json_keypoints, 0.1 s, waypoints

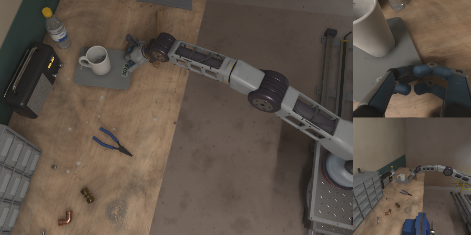R 1229 -223 33, 63 -15 -76, -23 -97 0, 0, tips 0 0 147, 18 11 108, -18 11 108, -18 -11 108. Base. Camera 906 406 1247, 6 -33 -94, -97 -23 2
{"arm": {"points": [1153.0, -205.2, 124.4, 1231.1, -213.6, 33.2, 1226.5, -233.0, 33.2], "thumb": [0.4, -0.2, 146.7], "index": [18.4, 11.2, 108.5], "middle": [-18.4, 11.1, 108.5], "ring": [-18.4, -10.8, 108.4]}, "base": [0.0, 0.0, 0.000]}

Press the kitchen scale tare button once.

{"arm": {"points": [1153.3, -205.4, 115.8, 1231.4, -214.5, 24.6, 1226.5, -233.9, 24.5], "thumb": [0.0, -0.9, 145.9], "index": [18.4, 11.0, 108.3], "middle": [-18.4, 11.7, 108.3], "ring": [-18.4, -10.9, 108.3]}, "base": [0.0, 0.4, 0.000]}
